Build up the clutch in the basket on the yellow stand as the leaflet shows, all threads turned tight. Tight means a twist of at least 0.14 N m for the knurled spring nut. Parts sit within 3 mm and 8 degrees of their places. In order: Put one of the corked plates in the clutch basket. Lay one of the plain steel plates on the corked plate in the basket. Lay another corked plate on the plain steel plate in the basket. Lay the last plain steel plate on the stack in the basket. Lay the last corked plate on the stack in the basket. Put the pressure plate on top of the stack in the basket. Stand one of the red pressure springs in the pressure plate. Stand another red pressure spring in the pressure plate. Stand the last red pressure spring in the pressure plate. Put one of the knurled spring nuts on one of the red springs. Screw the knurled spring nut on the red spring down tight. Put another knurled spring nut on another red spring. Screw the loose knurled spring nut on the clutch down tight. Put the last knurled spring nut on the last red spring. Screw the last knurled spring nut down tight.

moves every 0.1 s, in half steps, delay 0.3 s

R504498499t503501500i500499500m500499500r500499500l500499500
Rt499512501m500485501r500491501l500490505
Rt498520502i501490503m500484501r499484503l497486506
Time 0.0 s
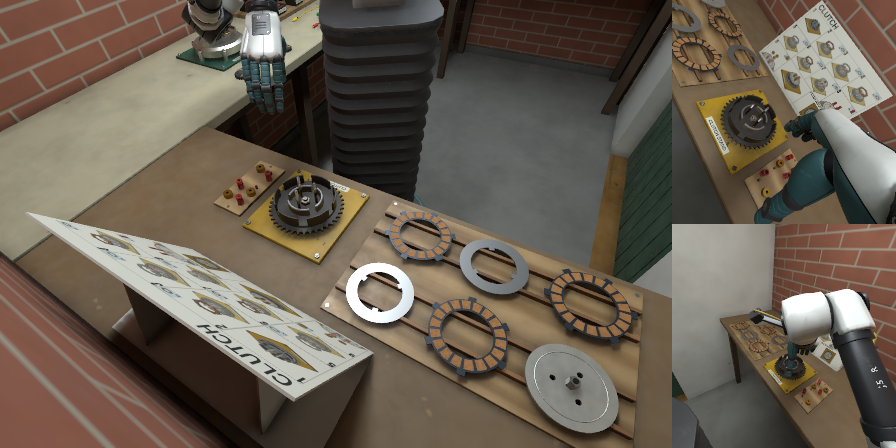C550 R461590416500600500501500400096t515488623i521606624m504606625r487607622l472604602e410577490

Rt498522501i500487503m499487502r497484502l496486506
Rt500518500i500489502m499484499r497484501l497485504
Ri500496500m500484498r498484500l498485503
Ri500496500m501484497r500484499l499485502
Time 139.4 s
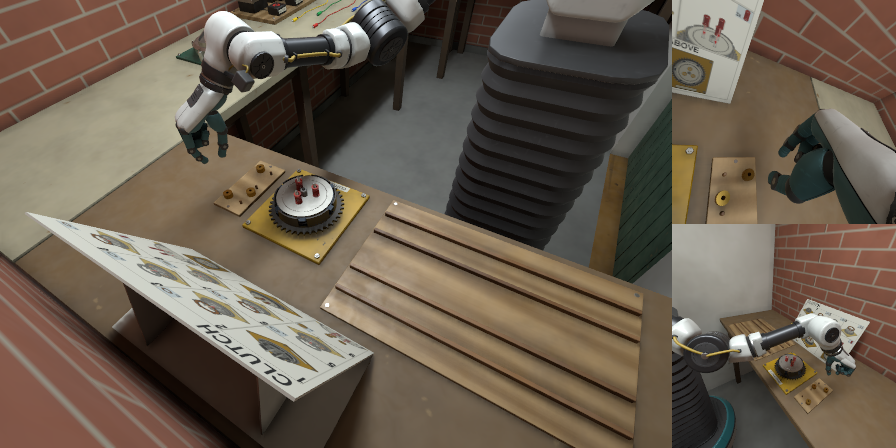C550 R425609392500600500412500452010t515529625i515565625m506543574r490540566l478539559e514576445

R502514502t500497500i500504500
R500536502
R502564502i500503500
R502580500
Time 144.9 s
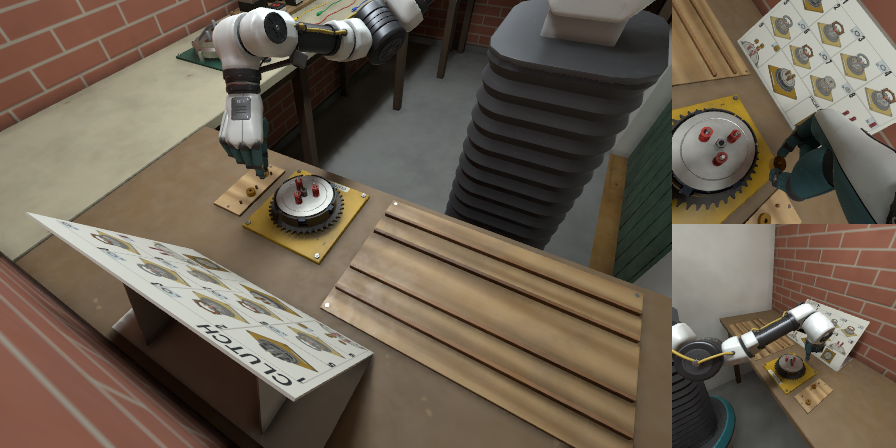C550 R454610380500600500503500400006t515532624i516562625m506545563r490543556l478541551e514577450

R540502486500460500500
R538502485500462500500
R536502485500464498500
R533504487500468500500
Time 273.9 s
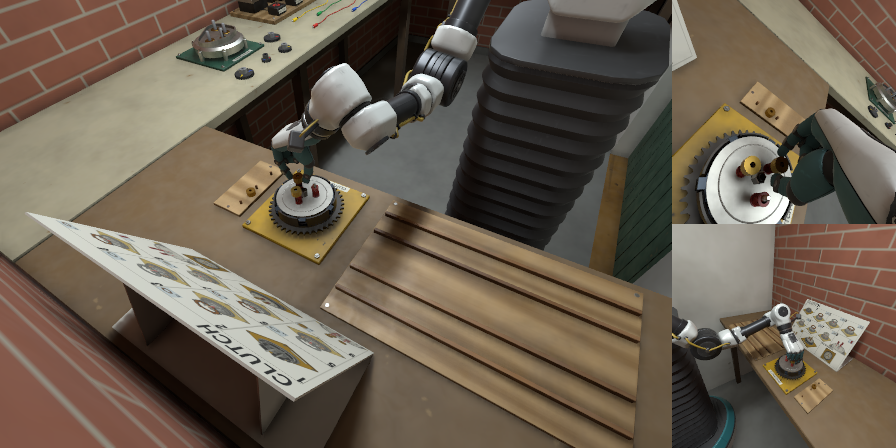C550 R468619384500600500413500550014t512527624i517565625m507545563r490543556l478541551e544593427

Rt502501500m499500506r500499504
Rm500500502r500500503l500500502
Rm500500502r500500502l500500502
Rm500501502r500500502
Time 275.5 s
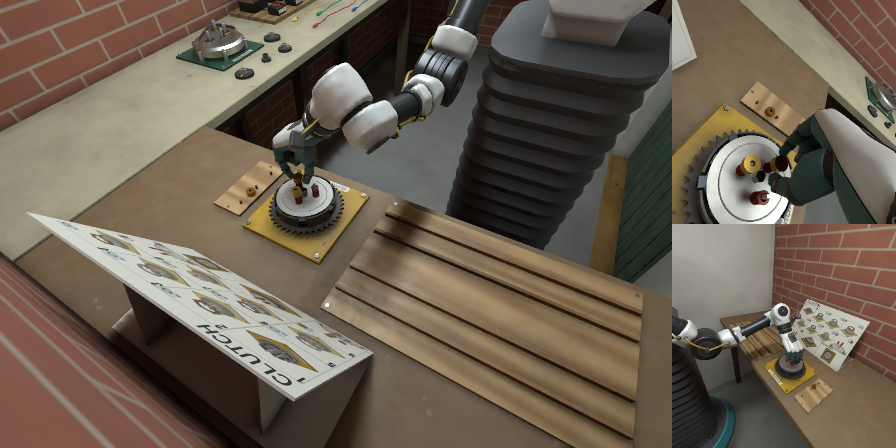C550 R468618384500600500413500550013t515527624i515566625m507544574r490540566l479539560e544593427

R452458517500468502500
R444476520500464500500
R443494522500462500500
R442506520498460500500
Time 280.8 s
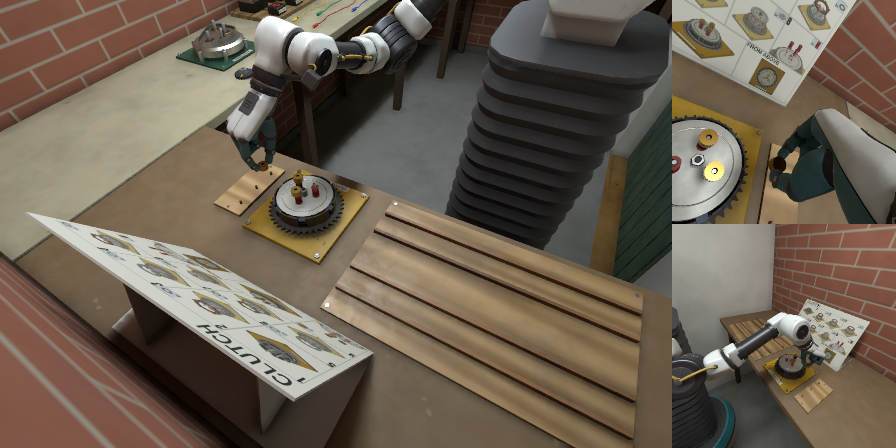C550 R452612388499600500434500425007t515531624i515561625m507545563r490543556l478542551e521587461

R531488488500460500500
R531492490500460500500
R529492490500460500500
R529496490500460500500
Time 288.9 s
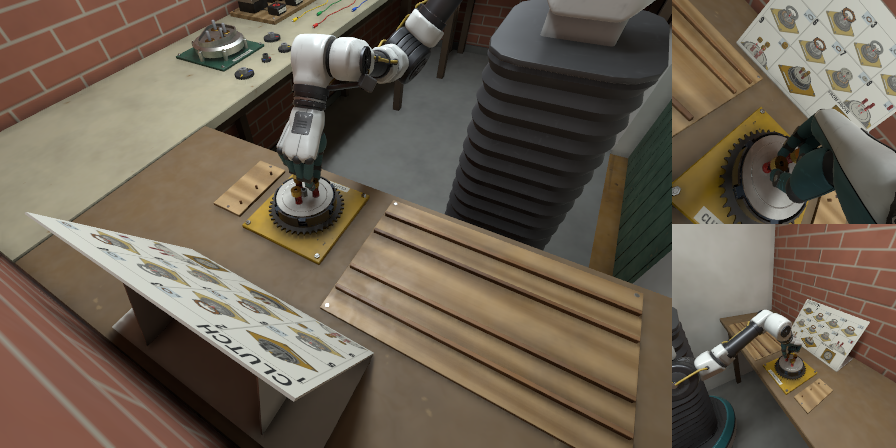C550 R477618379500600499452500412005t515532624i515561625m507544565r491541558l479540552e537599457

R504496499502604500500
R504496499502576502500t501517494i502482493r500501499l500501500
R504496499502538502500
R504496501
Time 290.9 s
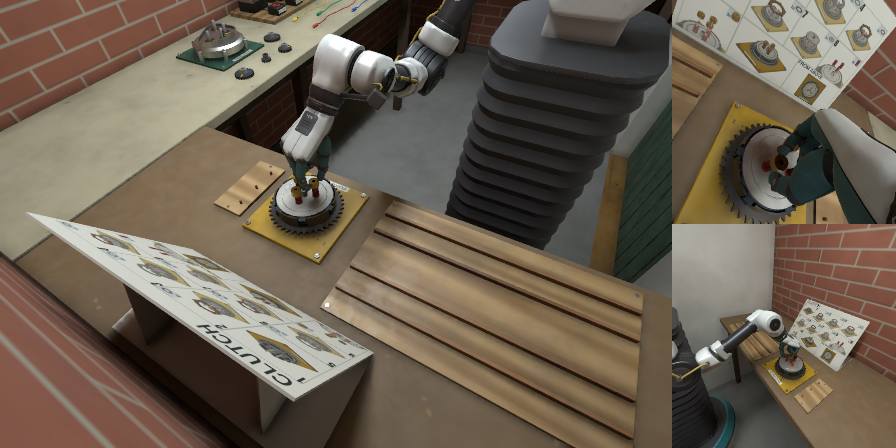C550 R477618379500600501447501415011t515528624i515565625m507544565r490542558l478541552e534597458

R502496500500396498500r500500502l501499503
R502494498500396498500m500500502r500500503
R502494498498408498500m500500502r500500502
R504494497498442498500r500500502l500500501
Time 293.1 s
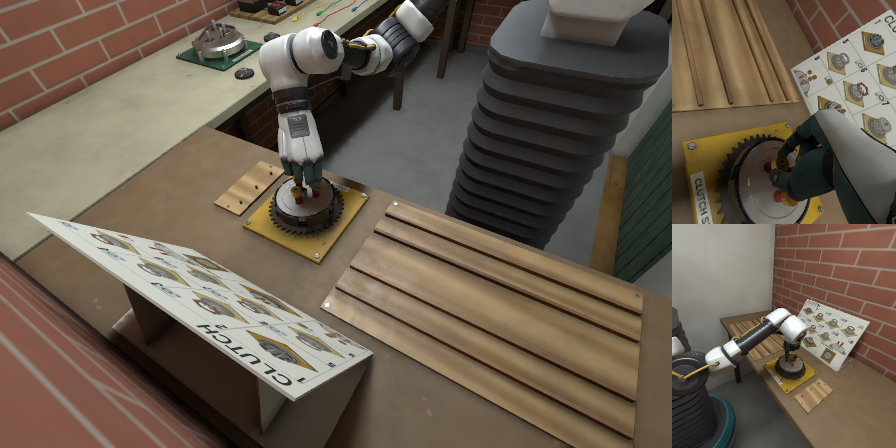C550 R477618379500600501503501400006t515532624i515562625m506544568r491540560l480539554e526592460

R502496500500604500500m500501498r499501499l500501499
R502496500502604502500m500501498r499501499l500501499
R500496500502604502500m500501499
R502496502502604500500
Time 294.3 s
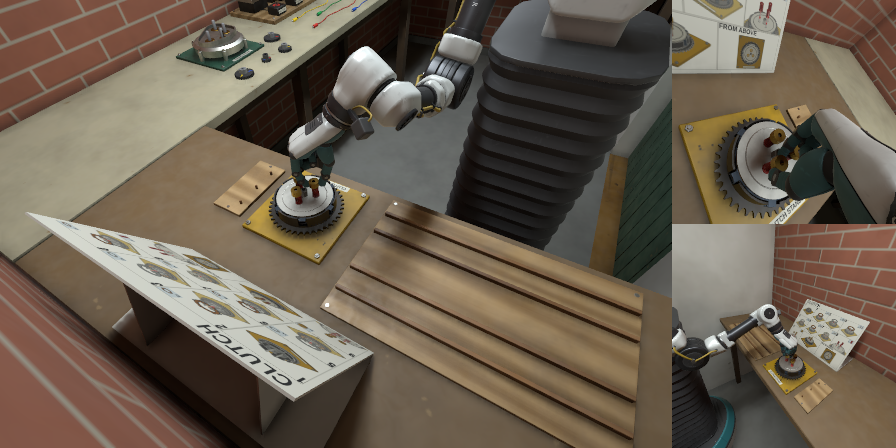C550 R477618379500600500400500491007t517532625i516563625m506545563r490543556l478542551e551600436

R504496501502502500500t500497500i500503500m500500499
R502496502500470500500
R502498502500434500500
R502498502500410500500t500498500i500500499m500499503r500499502l501499502
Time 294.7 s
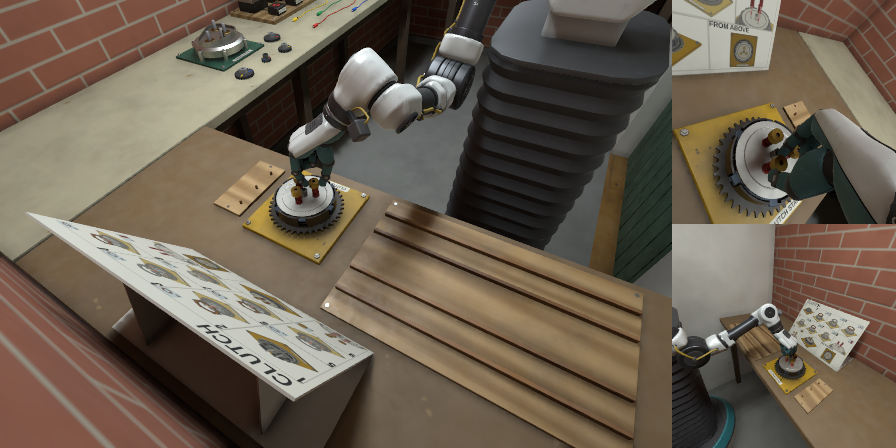C550 R477618379500600500400500500009t516530625i516565626m507545563r490543556l478542550e552600434

R502496502500398500500m500499507r500497503l501499503
R502494500498396500500t499499500i499500500m500499508r500498506l501498506
R504496499498394498500m500500507r500499504l500500504
R504496499500394498500m500500505l500499502
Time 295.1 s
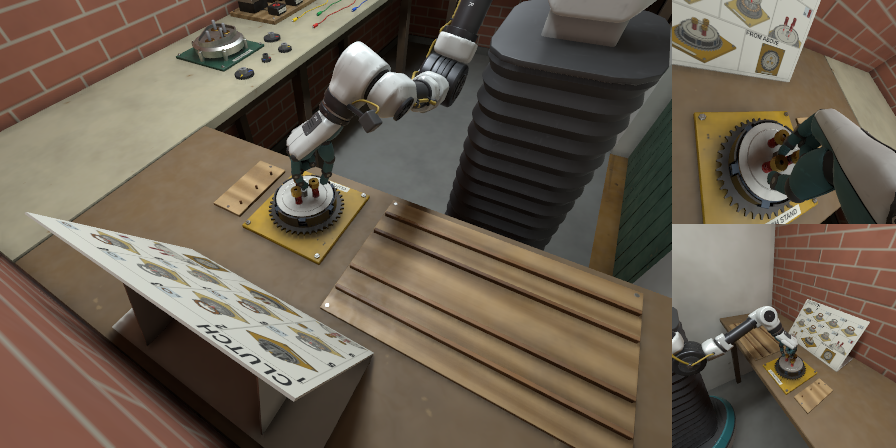C550 R477618379500600501411500455012t516528625i516566625m507544564r490542557l478541551e545601447

R504496499500394498500m500500502r500500502l500500502
R504494497498396498500m500500502
R502496500498396498500r500500502
R502494500498396498500r500500502l500500502
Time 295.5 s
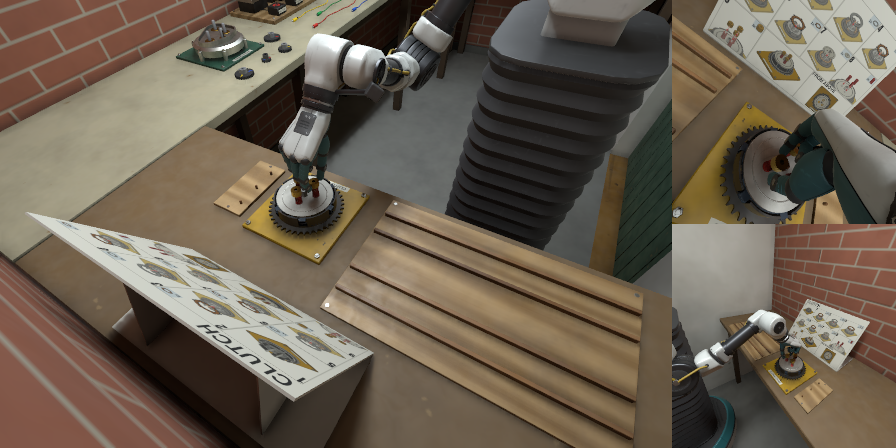C550 R477618379500600501463501407013t515527625i515567625m507543573r490540562l478540556e531595459

R502494500498396498500r500500502
R502494498498408500500r500500502
R504494497498442500500
Rl501499501
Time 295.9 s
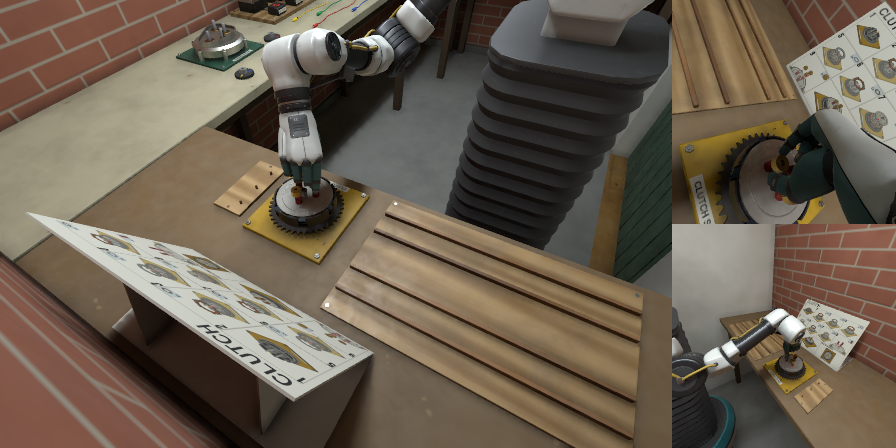C550 R477618379500600501532501405013t515527625i515567625m507543574r490540564l478540558e521586453

hold
R503496504
hold
hold
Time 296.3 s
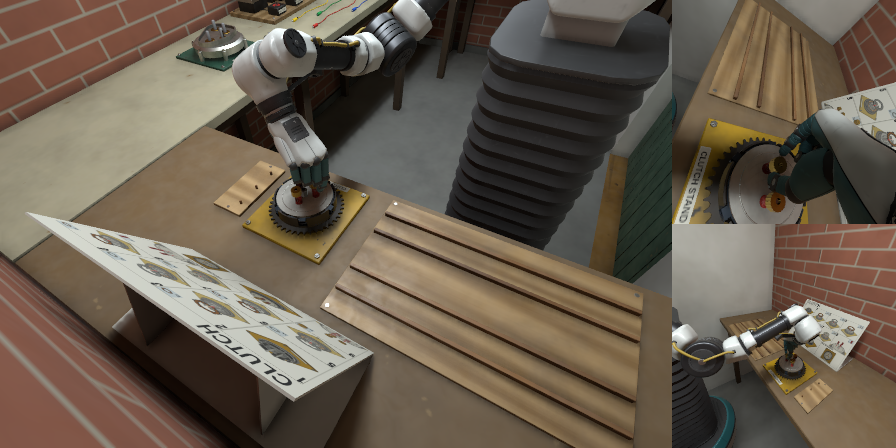C550 R477618378500600500563500422013t515527625i515567625m507543574r490540566l479539560e519582446

hold
R502498500
hold
hold
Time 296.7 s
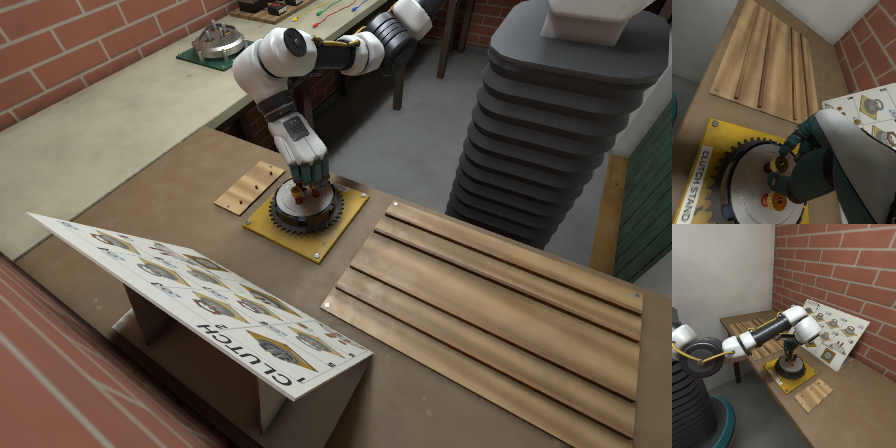C550 R477618379500600500562500422013t515527625i515567625m507543574r490540566l479539560e519582446

hold
Rt500506499i501495500
hold
Rt500502500i500499500
Rt500510497i501491497m500500499r500500499l500500499
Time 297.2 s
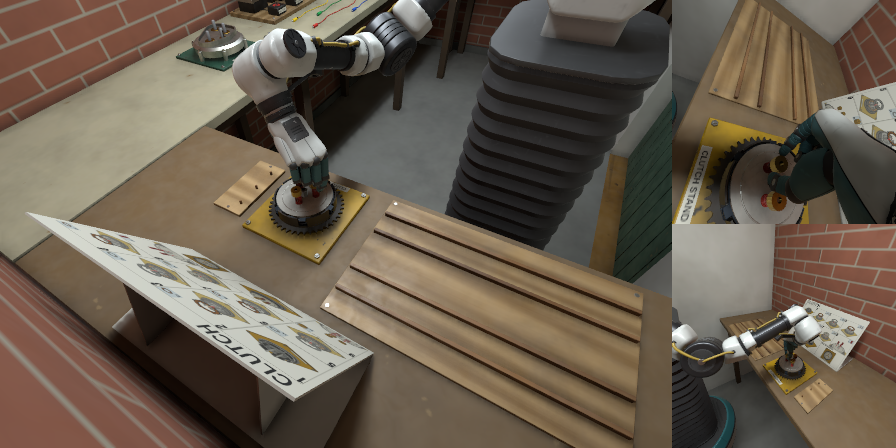C550 R477618379500600500562500422011t515528625i515566625m507543574r490540566l479539560e519582446

Rt502520493i503482493m500500497r500500497l500500497
Rt502526490i504476490l501500497
R504494499500510500500t503527489i505475489m500500497r500500497
R504494499500546500500t502523491i504479491m500500497r500500497l501501497
R504496499500582500500t501515495i502488496m500500497
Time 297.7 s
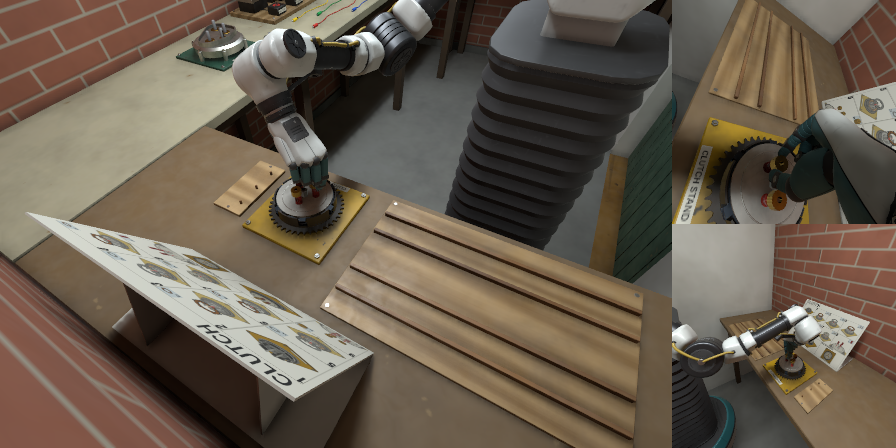C550 R477618379500600500562500422005t516532624i516562625m507543572r490540564l479539558e519582446

R504494501500600500500t501511497i501492498m500500497r500500497l500500498
R504494501500604500500m500500497r500500497l500500498
R502496500500604502500t504512496i502489496m500500497l500500498
R502496498500604502500t503513496i502487496m500500497r500501498l500501498
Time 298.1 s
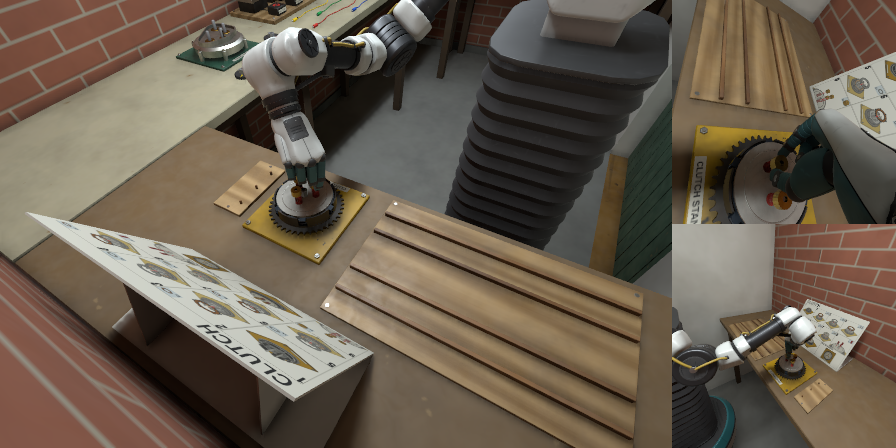C550 R477618379500600501529500404005t514532624i516561625m507544569r490540561l479540555e523588457

R502496500500604500500t503515495i502486495m500500497
R504496499500604500500t504518494i503484494m500501498r499501499l500501499
R502496500500604502500t504521492i503481492r499501499l500501499
R502496500502606502500t504523492i503479492m499501499
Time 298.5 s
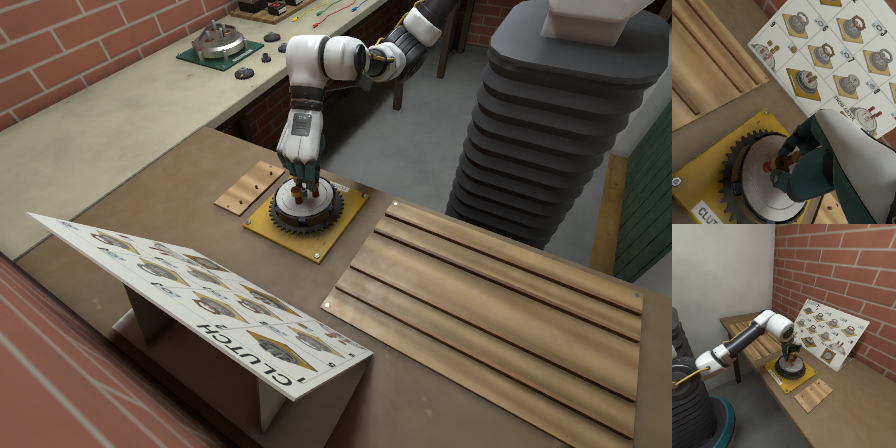C550 R477618379500600500460500408006t514532624i516562625m507544565r491540558l479540552e535598458

R502494500502606500500t505524490i503479491r500501499l500501499
R504494499502594500500t505525490i504478491r500501499
R504494499502556502500t505524491r500502499
Rt505523492i504479492
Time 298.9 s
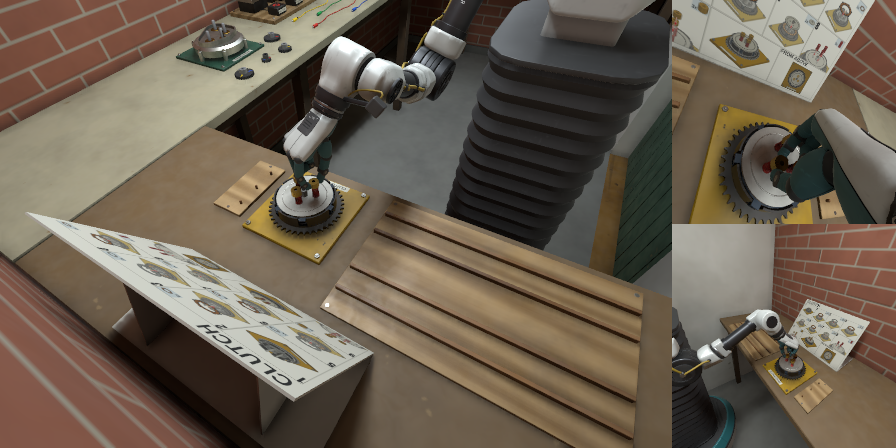C550 R477618379500600500410500457005t514533624i515561625m506545563r490541557l478541551e548601443

R502494502t505521492i504480492
Rt504514496i502488496
Rt503508498i500493498
Ri499493498
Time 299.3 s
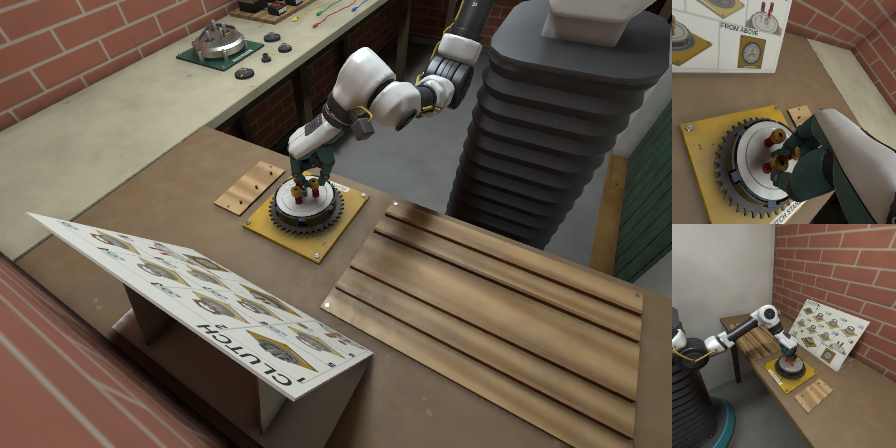C550 R477618379500600500400500490005t515533624i516561625m506545563r490543556l478542551e551600437

hold
R504494499i500493498
hold
hold
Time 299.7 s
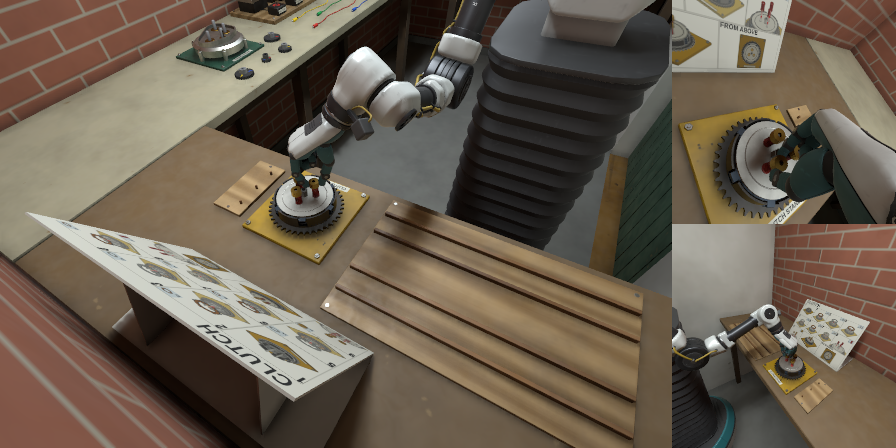C550 R477618379500600501401500490007t515532624i516562625m506545563r490543556l478542551e551600436

R504494499500514500500t502505499i501495499
R504494499498524500500t500501500i500499500
R504494499500508500500t500498500i500501500
R504494501500478500500t500497500i500503500
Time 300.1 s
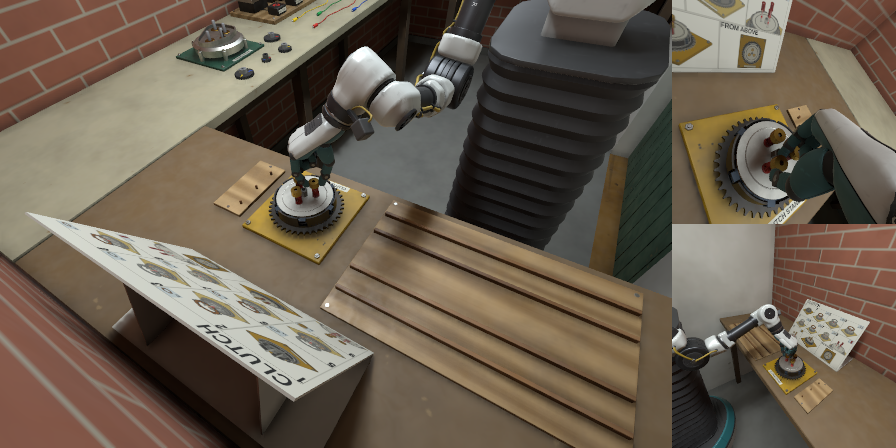C550 R477618379500600501400500490007t515532624i515562625m506545563r490543556l478542551e551600436

R502496502500442500500t500497500
R503498504500414500500
R502498502500400500500t500498500m500500501r500499501l500500501
R502496502500396500500m500499505r500498504l500498504
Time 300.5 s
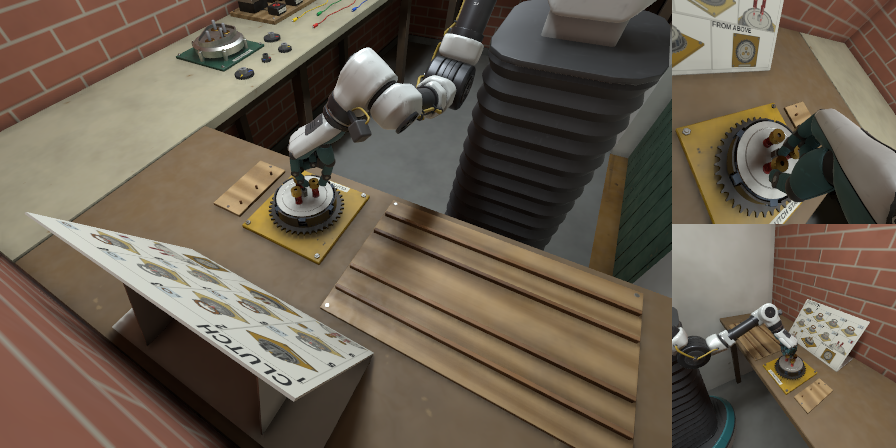C550 R477617378500600500401500488010t515530624i515565625m506545563r490543556l478542551e550601438

R504496499500396500500m500497506r500499503l500499503
R504496499500396500500m500499507r500499506l501498505
R504496499498394498500m500500504l500500503
R502496500498396498500l500500503
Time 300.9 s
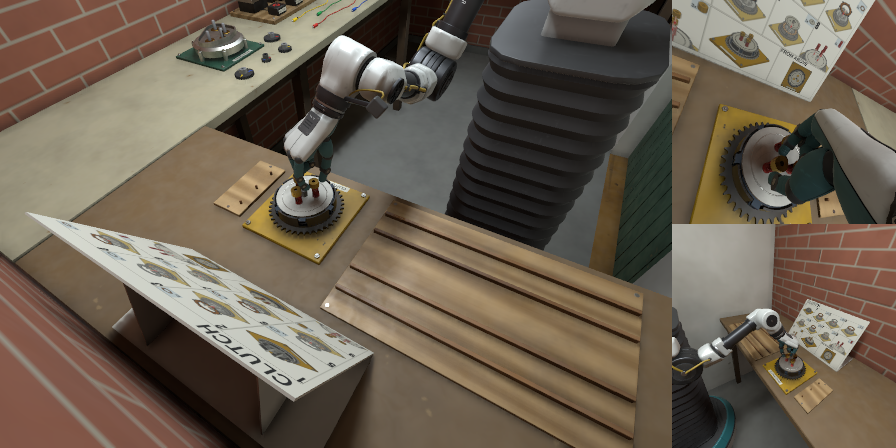C550 R477618379500600501430501429012t515528624i515566626m506544566r490542558l478541553e539600454

R502496502498396498500m500500502r500500502l500500502
R502496500500394498500m500500502r500500502
R502496500500396498500m500500502r500500502
R502494498498402498500m500500502l501500501
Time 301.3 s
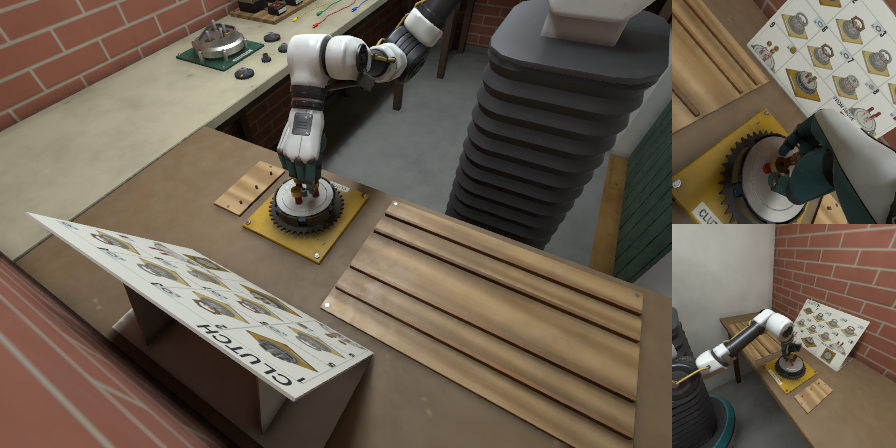C550 R477618379500600501494501400012t515528624i515567626m506543570r490541563l478540557e525591459

R504494499498434500500m500501502r500499501
hold
Rl500499501
R503496504500500500500
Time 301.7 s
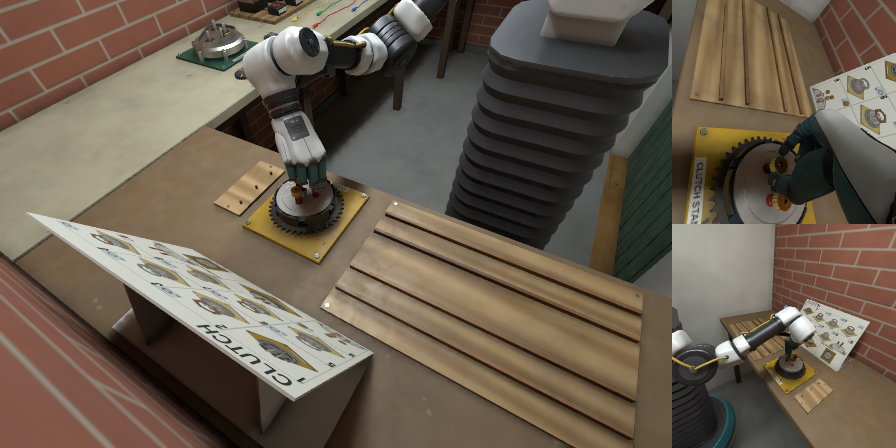C550 R477618378500600500558500419012t515528624i515567626m506543573r490541565l479540559e519582446

hold
hold
Rt500505500i500495500
hold
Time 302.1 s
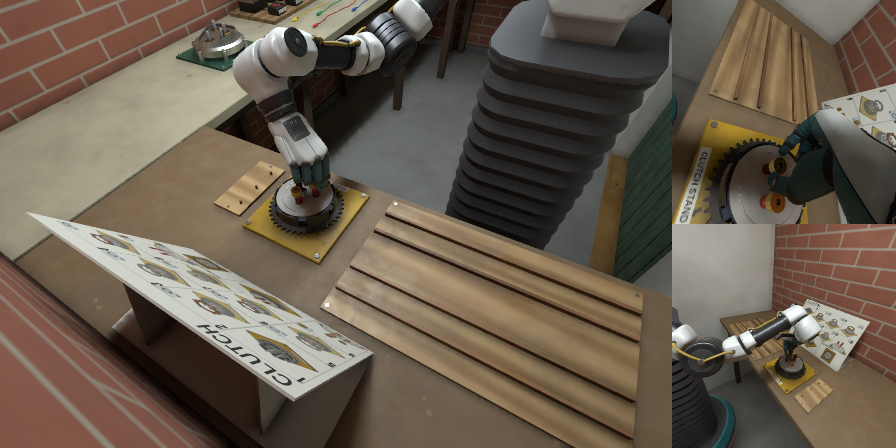C550 R477618379500600500563500422013t515527624i515567626m506544574r490540566l479539560e519582446

Rt500501500i500499500
Rt501508497i501493497m500500499r500500499l500500499
Rt501517494i502486494m500500497r500500497l501500497
Rt502524491i503479491
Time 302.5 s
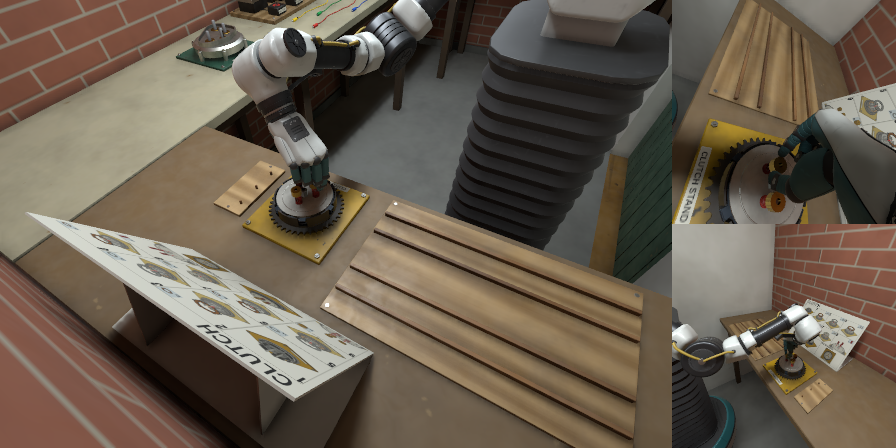C550 R477618379500600500563500422009t515529625i516563626m506544574r490540566l478539560e519582446

Rt504533485i506471486m500500497r500500497l501501497
Rt504534484i506471485m500500497r500500497l501501497
R504496499500522500500t504535484i506470485m500500497
R502496500500560500500t505533485i506471486m500500497r500500497l500500498
R504496499500590500500t504531486i505473487m500500497r500500497l500500498
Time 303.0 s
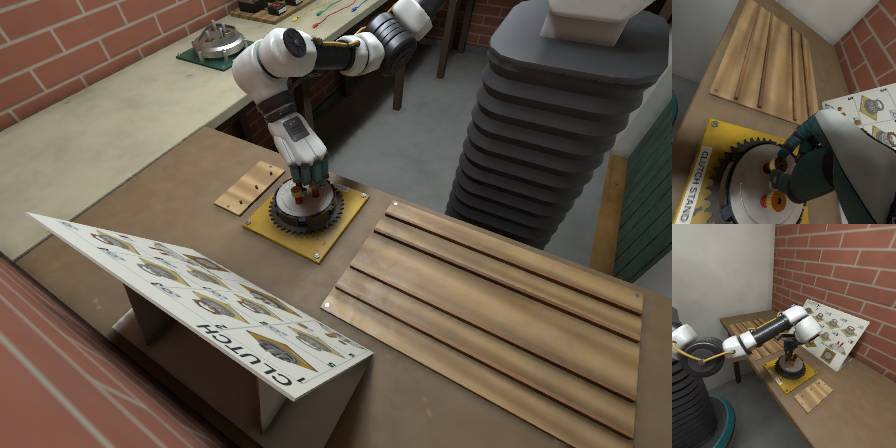C550 R477618379500600500563500422005t515532624i516559624m506544571r490540562l479539556e519582446

R504496499500602500500t504528488i505476489m500500497l500500498
R504496499500604500500t504525491i504479491m500500497r500501498l500501498
R504496499500604502500t504522492i504481492m500500497
R504496499500604502500t504520493i503482493l500501499
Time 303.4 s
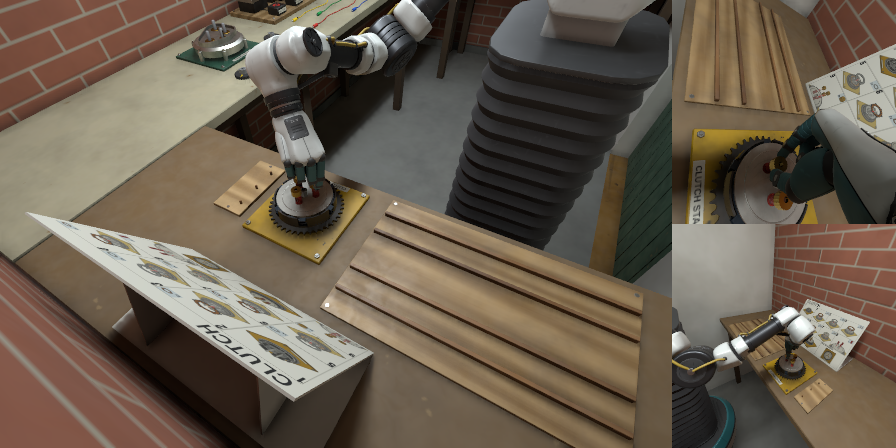C550 R477618379500600501524500403005t514532624i516560624m506544567r490540559l479540553e523589458

R506496499500604500500i499483493m500501498r499501499l500501499
R504496499500604500500t507520493i500482493
R504496499500606502500i501482493r500501499
R504496499502606502500
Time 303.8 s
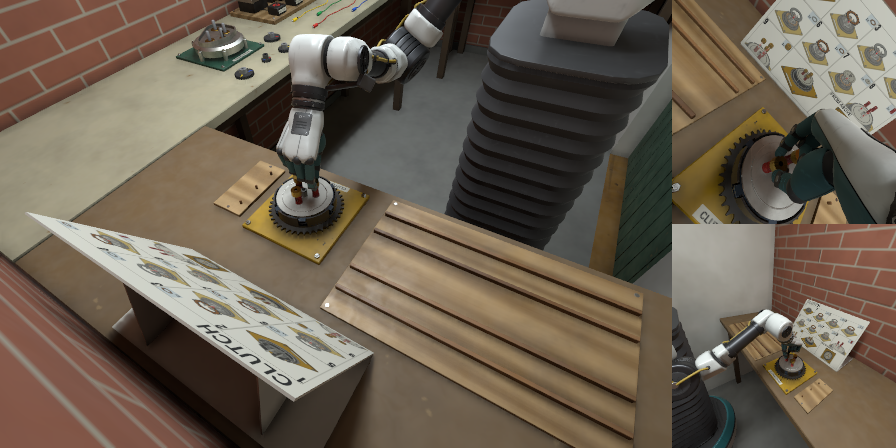C550 R477618379500600500455500411005t512532623i518560625m506544564r490541557l479541552e536598457

R504496499502604500500t505519494i502483494r500502499
R504496499502584500500
R504496499502546502500t504518494
Rt505516494i503484494
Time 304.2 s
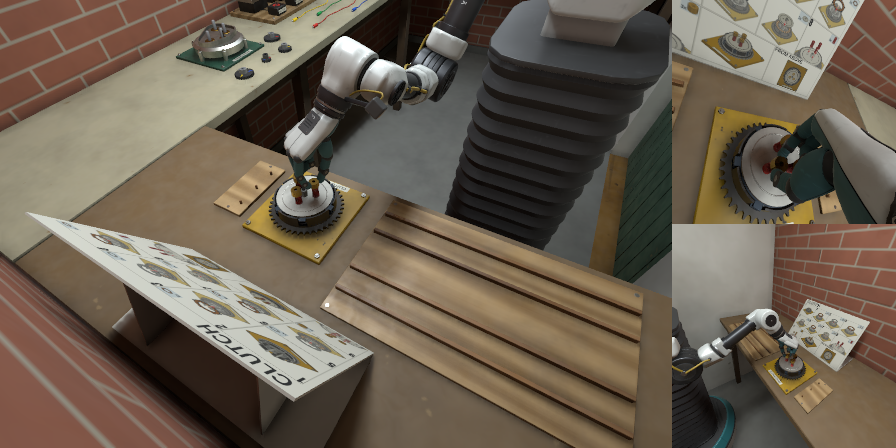C550 R477618379500600499407500462006t515532624i515561625m506545563r490542556l478541551e549601441

Rt504515495i502485494
Ri502486495
R504496499502502498500t502511496i502488496
R506496499502514498500t501504499i501496499
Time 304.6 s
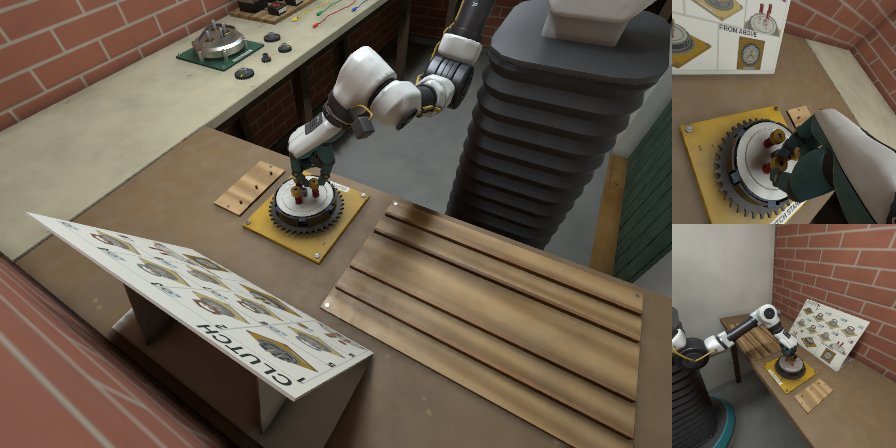C550 R477618379499600499400499491006t516532624i516561625m506545563r490543556l478542551e551600436

R506498499502522500500t500499500i500501500
R504498499500506500500t500497500i500503500
R504498501500478500500
R503498504500442498500
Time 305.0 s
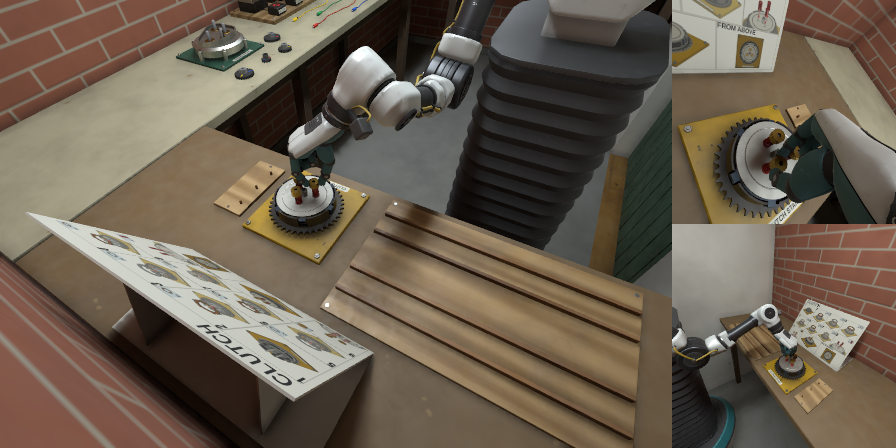C550 R477618379500600500400500496007t516532624i516562625m507545563r490543556l478542551e552600434

R503498504500414500500
R500496502500398500500
R502496500500396500500
R504496499500396500500t500499500m500500501r500499501l500500501
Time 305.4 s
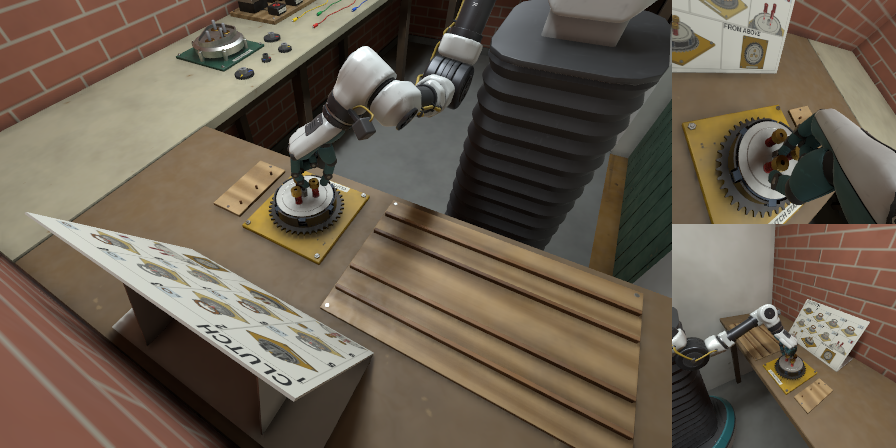C550 R477618378501600500403501474011t516529624i515566625m506545563r490543556l478542551e549601442

R504496499498396498500m500499504r500498504l500500502
R504496499498394498500m500499506r500499504l500499503
R502496500498396498500t500499501i500501501m500499503r500497504
R502496500498396498500m500498504r500499505l501498505
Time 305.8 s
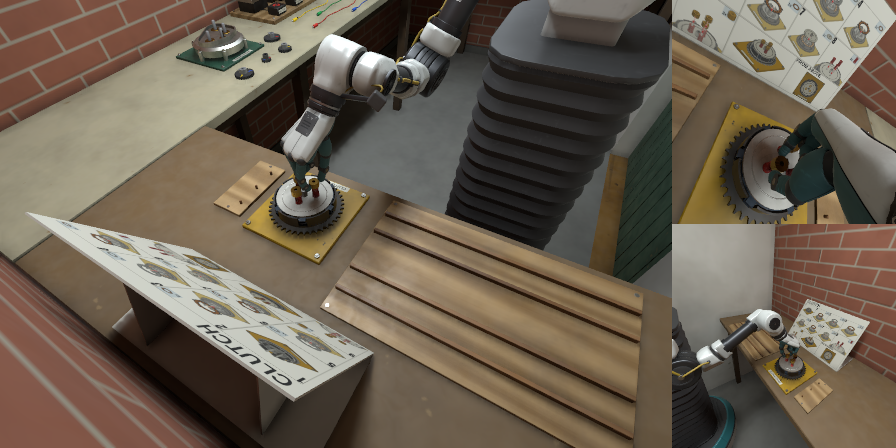C550 R477618379500600501443501418011t516529624i515565625m506545563r490542556l478542551e535598457

R500494500500396498500m500498504
R500494500500396498500t500499500r500501503l500500503
R502494500498400498500m500500502r500500502l500500502
R504496499498434498500m500501502r500500502
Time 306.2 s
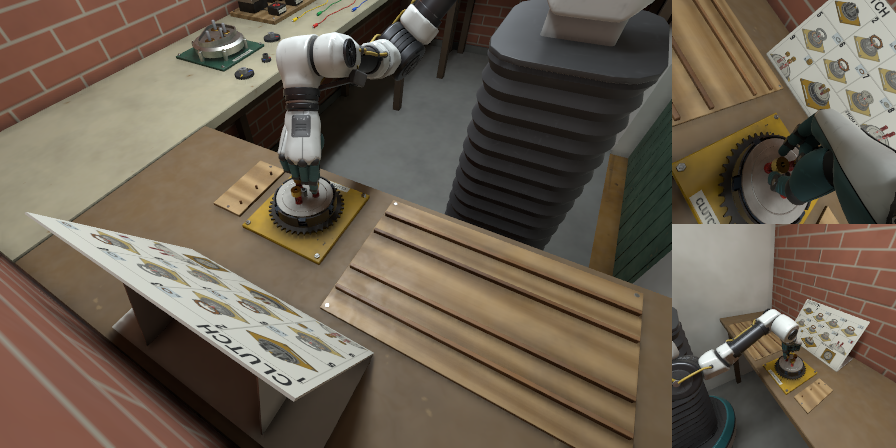C550 R477618379500600501511501401012t516528624i516567626m507543569r490540563l479540556e523589456

hold
Rm500501502
Rl500500501
Rm500501502
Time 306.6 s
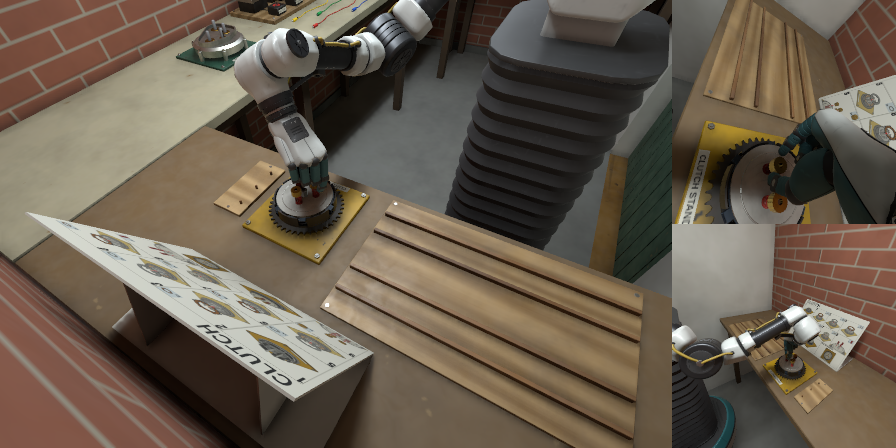C550 R477618378501600500562500422013t515527624i516567626m507542572r490540565l478539559e519582445

hold
hold
R502498500
R502498502
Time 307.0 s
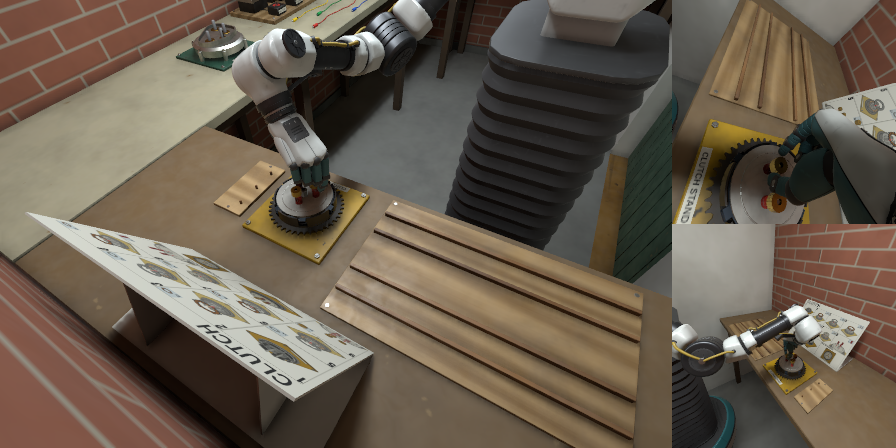C550 R477618379501600500562500422013t515527624i516566626m507543574r490540566l478539560e519582445

hold
hold
Rt500505500i500494499
hold
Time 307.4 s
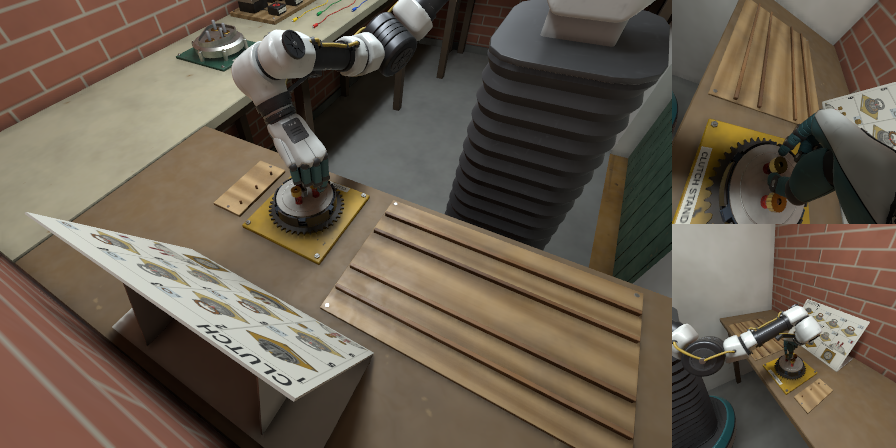C550 R477618378501600500562500422013t515527624i516566626m507544575r490540566l478539560e519582445

Rt500505500i500496500
Rt500506498i501495498m500500499l501500499
Rt501516494i502484494m500500497r500500497l501500498
Rt502524491i504476490l501500497
R502496500500520502500t503524491m500500497r500500497
R502496500500558502500t503526490i505476489m500500497r500500497l501500497
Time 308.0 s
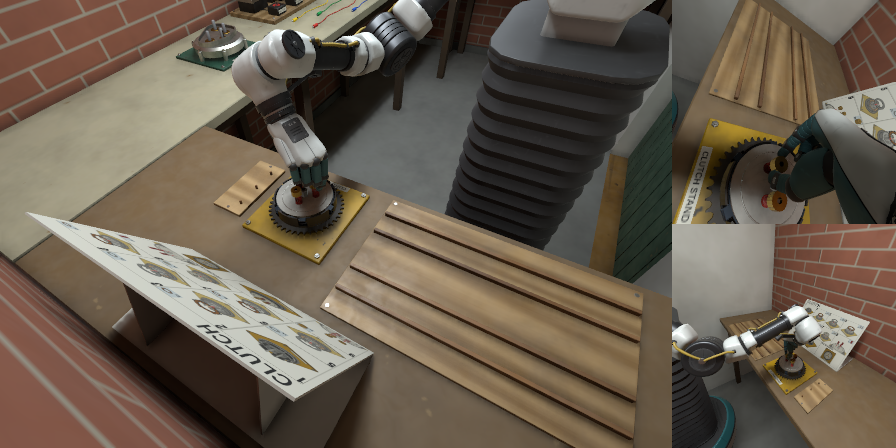C550 R477618379501600500562500422008t515530624i516561625m507544574r490540566l479539559e519582445

R502496502500590502500m500500497r500500497
R504496501500602500500t502525490i504478490m500500497r500500497l500500498
R504496501500606500500t502523491i504479491m500500497r500500497l500500498
R504496499500604500500t503521493i503480492m500500497l500500498
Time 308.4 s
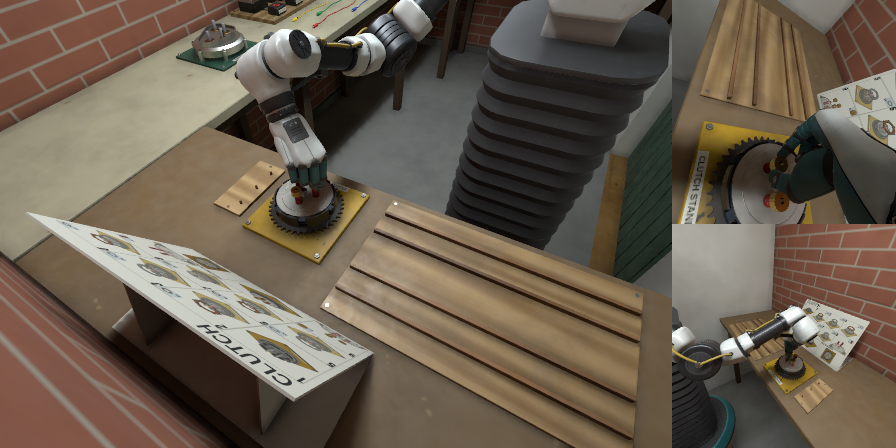C550 R477618378500600501542501409006t516531624i516560625m507544570r490540562l479539556e521587454

R506496499500604502500t505519493i500481492m500500497r500501498l500501498
R504496499500604502500t505518494i501483493m500500497l500501498
R504496499500604502500t505517495i502484494m500500497r499501498
R504496499502606500500t505516495i502485494m500501498r499501499l500501499
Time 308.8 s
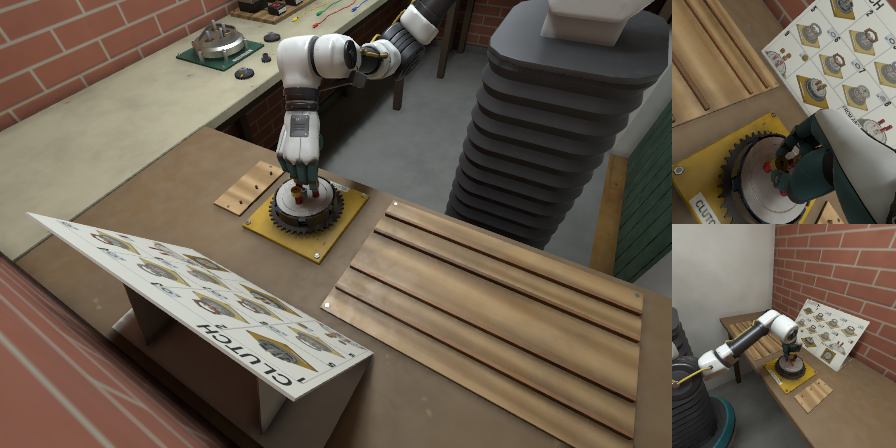C550 R477618379501600500472501404006t514531624i517560625m507544566r491540559l479540553e532596459

R504496499502606500500t503515495r499501499
R504496499502606500500i502485494r500502499l500501499
R506494499502584502500t503516495i502483494
R506494499502546502500t504520493i503480492
